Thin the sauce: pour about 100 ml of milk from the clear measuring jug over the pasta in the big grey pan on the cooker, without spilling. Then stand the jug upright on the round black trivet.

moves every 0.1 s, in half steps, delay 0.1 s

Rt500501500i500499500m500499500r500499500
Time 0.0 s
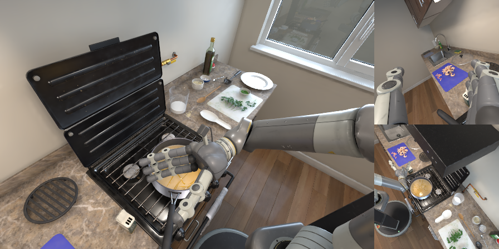C545 R492599294418511444453543577152t500408676i530590678m500590678r470590678e584526268

R503500510500502500500t500509500i500491500m500491500r500491500
R508502525502506498500t500512500i500488500m500488500r500488500
R517506547506508498500t500508500i500496500m500496500r500496500
R526512568508512499500t500506502i500499501m500499501r500499501
R530518584506514496500t500499499i500498499m500498499r500498499
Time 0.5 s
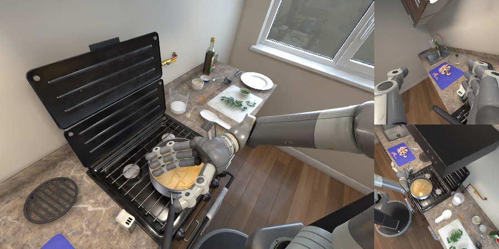C545 R495601304415514450459540582141t500418677i530582679m500582679r470582679e584526271

R532522590506514496500t500501499i500497499m500497499r500497499
R532526592508514497500t500501498
R532528592508514497500t500507501i500498501m500498501r500498501
R532528592508514497500t500517503i500492502m500492502r500492502
R532530590506514496500t500502501i500497501m500497501r500497501
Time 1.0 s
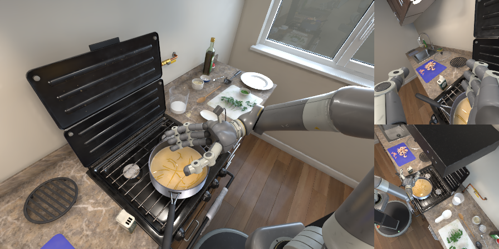C545 R504608330410520462471535589129t500424677i530577679m500577679r470577679e579528284

R532532592506514496500t500506501i500495500m500495500r500495500
R530534592508512497500t500492498i500504499m500504499r500504499
R530532592506512496500
R528532590506514496500t500493498
R528532590508514499500
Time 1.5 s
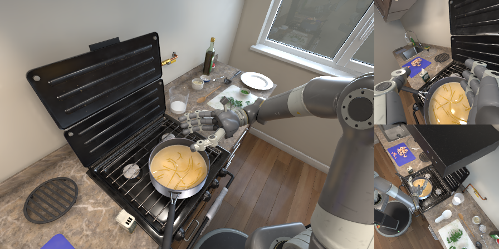C545 R512617356407525474482531594132t500422677i530577679m500577679r470577679e574534301

R530532590508514499500
R528534592506514496500
R528534592506514496500
R528532592506514496500
R530530592508514497500
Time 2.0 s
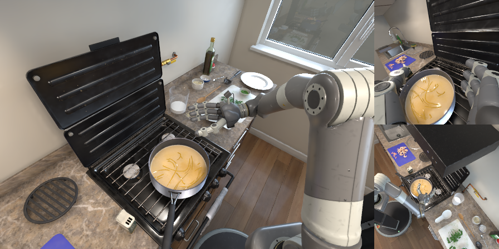C545 R520626382405528487494525597134t500420676i530577679m500577679r470577679e572543317

R530530590508514497500
R530530590506514496500
R530530592506516498500
R530530592508516499500
R532528590508516497500
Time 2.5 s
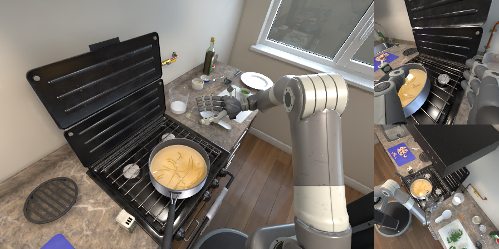C545 R528635408405531500506518598134t500420676i530577679m500577679r470577679e573555332

R532528590508516497500
R532528592508516497500
R532528592510518497500
R530528590510520497500
R528530590510520497500
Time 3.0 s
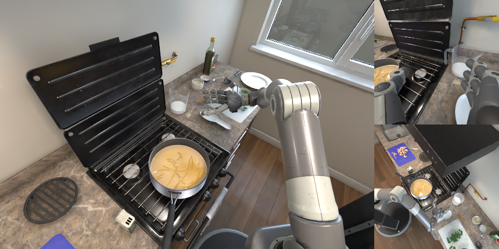C545 R537643434407533516520510597134t500420676i530577679m500577679r470577679e575568343

R520532584510522495500
R509534571512522495500
R497526546510520497500
R488520525508516499500
R489510511504510498500
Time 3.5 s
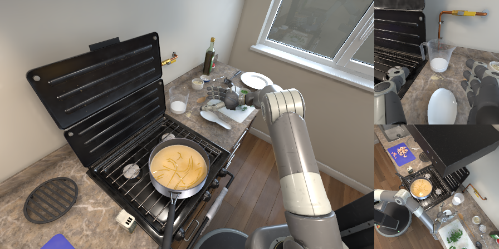C545 R539652451412534533536501593134t500420676i530578678m500578678r470578678e573576348

hold
hold
hold
R498500500
hold
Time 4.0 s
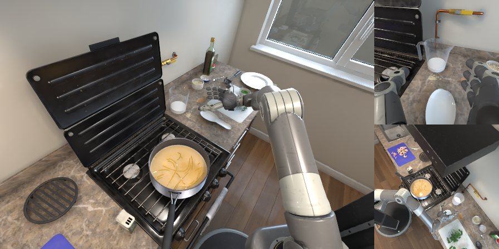C545 R538652451413534535537500593134t500420676i530578679m500578679r470578678e572576347

R496502502
R484512507502500502500
R467524514502498502500
R450538525502496502500
R438542530502496502500
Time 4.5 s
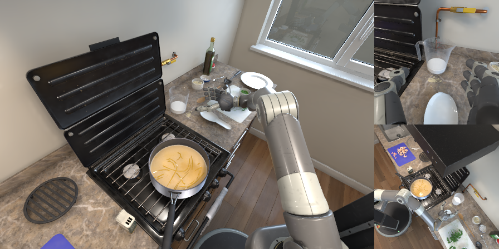C545 R532657454412533534536500593134t500420676i530578679m500578679r470578678e570582350

R434544530502498502500
R436538530502500502500
R440534528502500502500
R440528526
R440522524
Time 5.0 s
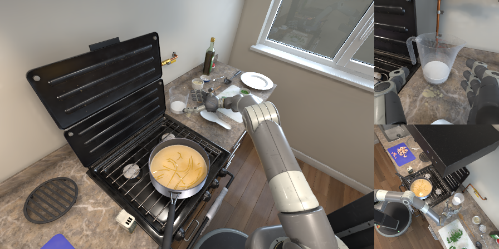C545 R514667462410531532533500594134t500420676i530578678m500578678r470578678e565597355

R444514522
R455508519
R465504514
R473500508
R484500505
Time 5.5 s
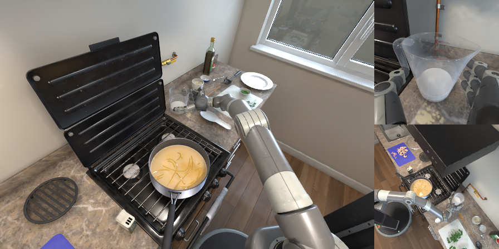C545 R502670467411531532534499594134t500420676i530578679m500578679r470578679e562604356

R494500504
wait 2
Rt500502500
Rt500511500i500492500m500492500r500492500
Rt500513500i500489500m500489500r500489500
Ri500489500m500489500r500489500
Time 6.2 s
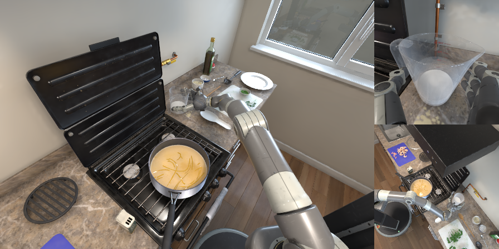C545 R501670467411531533534499594125t500425676i530574679m500574679r470574679e561605356

Rt500506500i500489500m500489500r500489500
Rt500504500i500489500m500489500r500489500
Rt500504500i500501500m500501500
Rt500501501i500500501m500499500r500501500
Rt500513502i500495501m500495501r500498501
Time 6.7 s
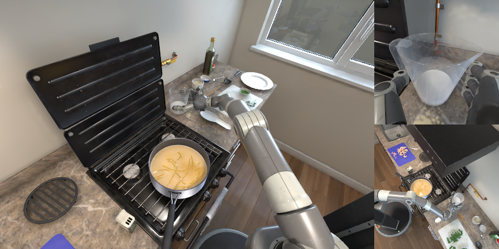C545 R501670467411531533534500594109t500432676i530564678m500564678r470560678e561605356

Rt500524501i500486500m500486500r500491500
Rt500525500i500486500r500488500
Rt500528498i500481499m500481499r500483499
Rt500528498i500481499
R504494500
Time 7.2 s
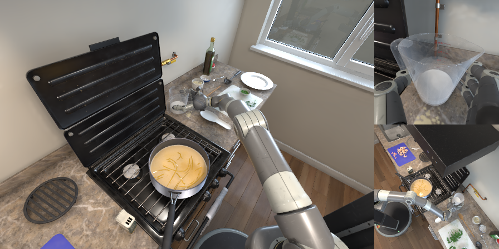C545 R501670467411531533534500594106t500434677i530563678m500563678r470560678e561605356

R512488505
R520472499
R525456484
R523444457
R515442431
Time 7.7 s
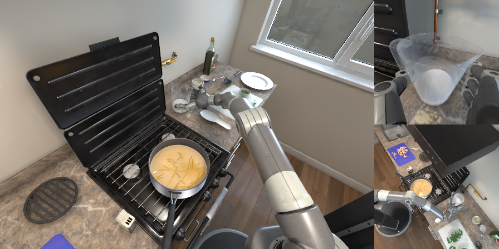C545 R506663465411531533534499594105t500433676i530562678m500562678r470559678e562594353

R506444412
R501446402498496500500e484400447
R497450398498494502500
R497456396500492500500
R497460396500488500500
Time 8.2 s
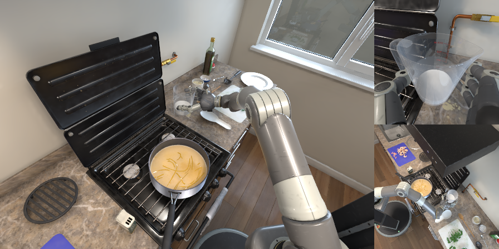C545 R508649440410531532533499594105t500433676i530561678m500562678r470559678e559566338

R497462396498486500500
R499466396498484500500
R499466394498482500500
R499468392498480500500
R499472392500480502500
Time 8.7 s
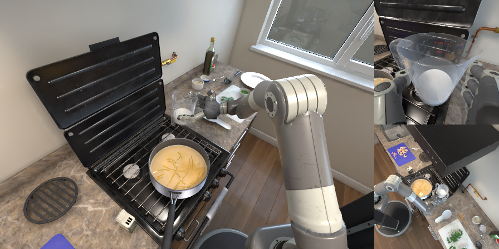C545 R508640411407531521522499598105t500433676i530561678m500562678r470559678e563550323

R499476392500478502500
R501478392498476500500
R503482392496476502500
R503486392490476503500
R503488394482476505500
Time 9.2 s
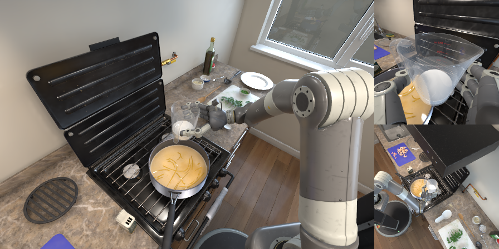C545 R508634381405530503503501600105t500433676i530561678m500562678r470559678e569540312

R501492394476474504500
R501496398472476504500
R502498404468478506500
R500500410466480506500
R500504416464480504500
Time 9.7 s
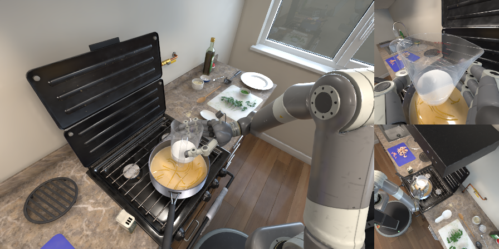C545 R509633353406523477483525595105t500433676i530561678m500562678r470559678e571538309

R498506416462482501500
R497506420464484500500
R497508426466484500500
R498510436470486500500
R497512452476490498500
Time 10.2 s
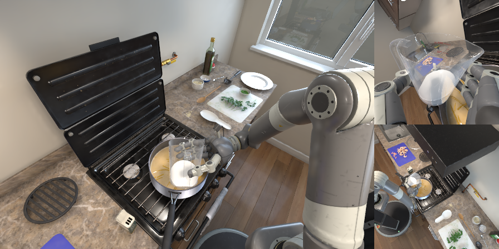C545 R509634331410512458470554579105t500433676i530562678m500562678r470559678e570540312

R498510466484494499500
R499506480492496499500
R500502494
hold
hold
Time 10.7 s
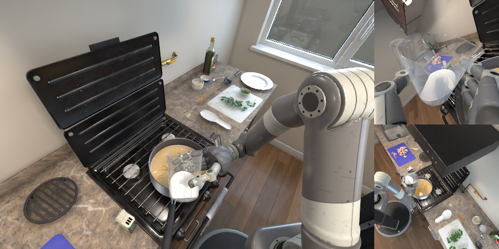C545 R509636324412509453468562572105t500433676i530562678m500562678r470559678e569541314

R500498500498500500500
R500500498494500500500
R500502498490500499500
R500504500486500499500
R500504500482500499500
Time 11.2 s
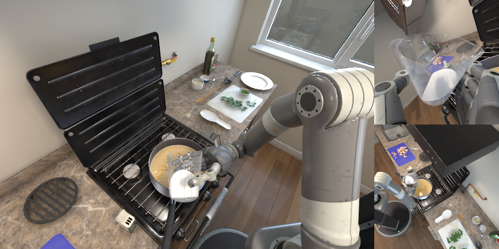C545 R509637324412507453468566568105t500433676i530562678m500562678r470559678e568543316

R498500500480500499500
R498498500480500499500
R500498500478500499500
R500500502478500499500
R500500502480500499500
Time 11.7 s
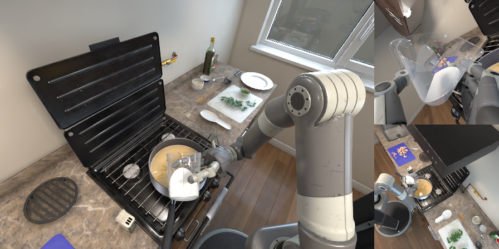C545 R508637324412499452469578554105t500433676i530562678m500562678r470559678e567547321

R500498502482500499500
R500496502482500499500
R500496504484500499500
R500496504486500499500
R500496502486500499500
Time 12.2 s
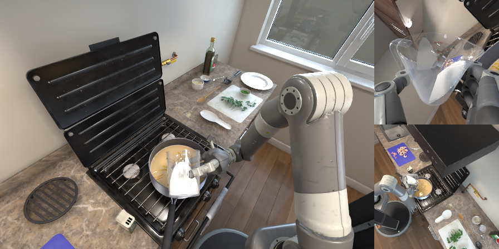C545 R508636325412492453471587540105t500433676i530562678m500562678r470559678e567549324

R500496502488500499500
R500496502488500499500
R500498502490500499500
R500498502492500499500
R500498502492500499500
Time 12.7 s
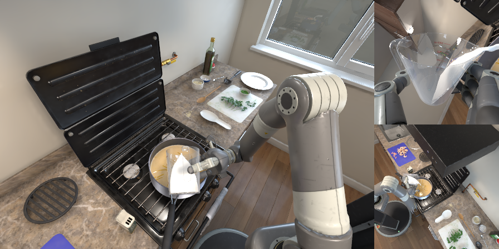C545 R508636326412488454472591531105t500433676i530562678m500562678r470559678e567551326

R500498502492500499500
R500498502492500499500
R500498502494500500500
R500498502494500500500
R500498502494500500500
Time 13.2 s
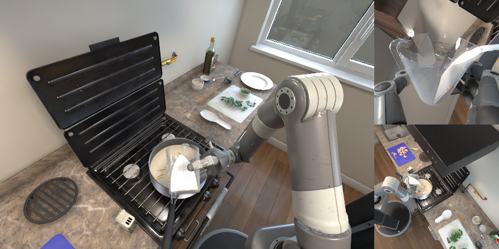C545 R508635327412486454472593524105t500433676i530562678m500562678r470559678e567552327

R500498502496500500500
R500498502496500500500
hold
R500498500496500500500
hold
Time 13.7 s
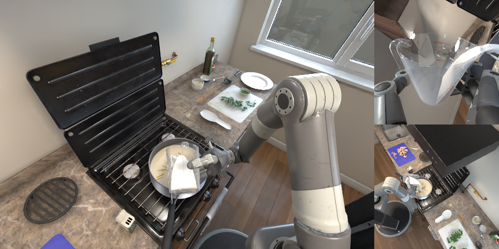C545 R508635327412484455473594521105t500433676i530562678m500562678r470559678e567552328

R500500500
R500500500498500500500
hold
R500498500
hold
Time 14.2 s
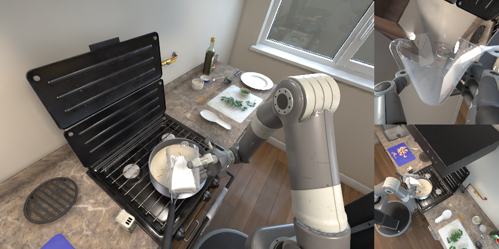C545 R508635327412484455473594519105t500433676i530562678m500562678r470559678e567553328

hold
hold
R500500498506500500500
R500500494514500501500
R501500492522500501500
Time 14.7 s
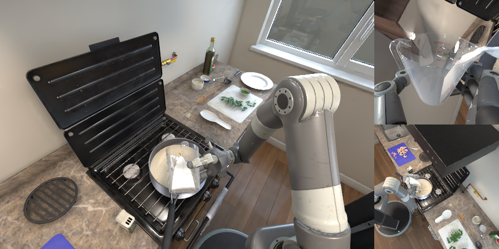C545 R508635327412485455473594522105t500433676i530562678m500562678r470559678e567552327

R501502490528500502500
R501504490534500502500
R501504490538500505500
R503504492538500505500
R502502494536500502500
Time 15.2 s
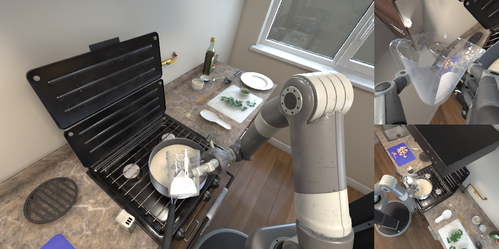C545 R508637324412496452470582549105t500433676i530562678m500562678r470559678e567547321

R500498498534500502500
R500496500530500502500
R500496500524500502500
R500496500516500501500
R500496500508500501500
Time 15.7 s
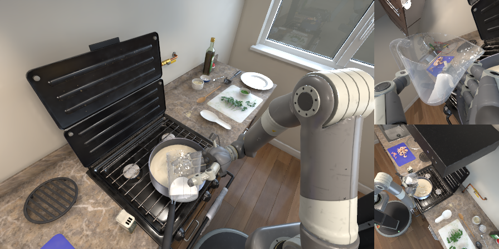C545 R508637324412508453468564570105t500433676i530562678m500562678r470559678e569542314

hold
hold
hold
hold
hold
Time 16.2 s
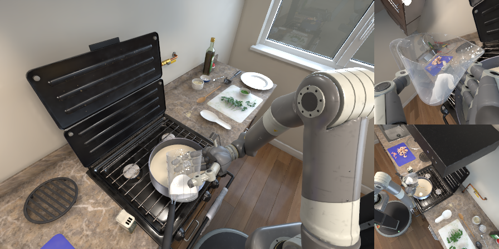C545 R508636324412508453468562571105t500433676i530562678m500562678r470559678e569542314

hold
hold
hold
hold
hold
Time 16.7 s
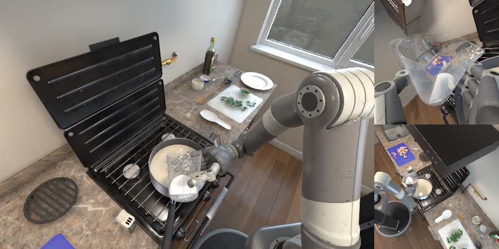C545 R508636324412508453468563571105t500433676i530562678m500562678r470559678e569542314

hold
hold
hold
hold
hold
